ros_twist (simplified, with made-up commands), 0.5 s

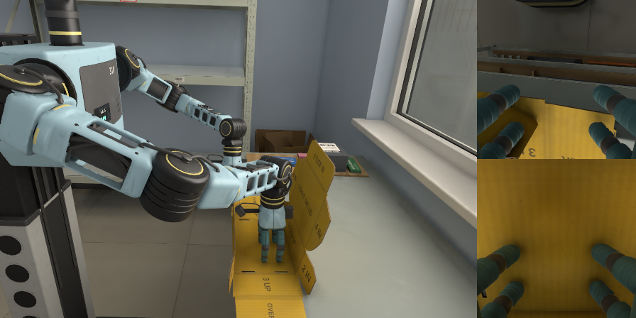R 510 -34 798, 3 0 -100, -3 100 0, 59, tips 19 -38 131, 19 37 131, -19 38 131, -19 -38 131. L 403 211 813, 0 -25 -97, -2 97 -25, 60, tips 19 38 131, 19 -38 131, -19 -38 131, -19 38 131. Base. Camera 411 -719 1331, 1 92 -38, 100 0 3

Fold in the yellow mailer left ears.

right_twist: {linear: {x: 0.001, y: 0.000, z: -0.001}, angular: {x: 0.00, y: 0.00, z: 0.00}}
right_gripper: {position: 0.058}
right_thumb: {thumb_x: 0.000, thumb_y: 0.000, thumb_z: 0.000}
right_index: {index_x: 0.000, index_y: 0.004, index_z: -0.001}
right_middle: {middle_x: 0.000, middle_y: 0.000, middle_z: 0.000}
right_ring: {ring_x: 0.000, ring_y: 0.000, ring_z: 0.000}
left_twist: {linear: {x: 0.117, y: -0.087, z: -0.003}, angular: {x: 0.26, y: -0.01, z: 0.01}}
left_gripper: {position: 0.060}
left_thumb: {thumb_x: 0.000, thumb_y: 0.000, thumb_z: 0.000}
left_index: {index_x: 0.000, index_y: 0.000, index_z: 0.000}
left_middle: {middle_x: 0.000, middle_y: -0.001, middle_z: 0.002}
left_ring: {ring_x: 0.000, ring_y: 0.000, ring_z: 0.000}
cmd_vel: {linear: {x: 0.000, y: 0.000}, angular: {z: 0.000}}
